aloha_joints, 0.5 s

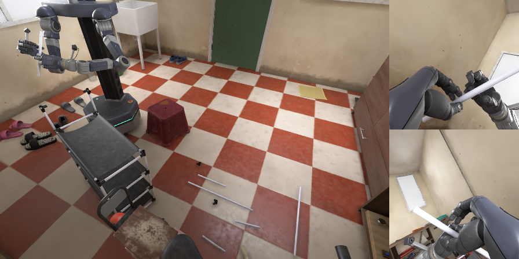R joints 6 26 -12 109 71 -47 18, 504 9 995, 12 99 -10, 84 -5 54, 32, tips 15 23 125, 23 70 125, 6 70 125, -10 40 66, -21 39 59. L joints 37 53 -57 74 140 -56 -18, 539 25 949, -34 -94 -7, -81 33 -48, 7, tips 15 -33 125, 25 -54 126, 7 -55 125, -10 -43 56, -22 -41 51. Torso joints 378. Base. Camera 1538 1025 1392, -74 -7 -67, -11 99 1
[0.639, 0.921, -0.987, 1.289, 2.444, -0.980, -0.308, 0.07, 0.015, -0.033, 0.125, 0.025, -0.054, 0.126, 0.007, -0.055, 0.125, -0.010, -0.043, 0.056, -0.022, -0.041, 0.051, 0.112, 0.452, -0.204, 1.906, 1.235, -0.822, 0.319, 0.33, 0.015, 0.023, 0.125, 0.023, 0.070, 0.125, 0.006, 0.070, 0.125, -0.010, 0.040, 0.066, -0.021, 0.039, 0.059, 0.378, 0.000, 0.000, 0.000]

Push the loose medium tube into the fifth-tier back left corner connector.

[0.640, 0.921, -0.987, 1.290, 2.444, -0.980, -0.307, 0.00, 0.018, -0.047, 0.121, 0.022, -0.044, 0.122, 0.006, -0.050, 0.123, -0.010, -0.043, 0.055, -0.021, -0.041, 0.052, 0.093, 0.454, -0.213, 1.900, 1.211, -0.798, 0.327, 0.23, 0.015, 0.029, 0.124, 0.023, 0.066, 0.125, 0.006, 0.065, 0.125, -0.010, 0.040, 0.065, -0.021, 0.039, 0.060, 0.378, 0.000, 0.000, 0.000]
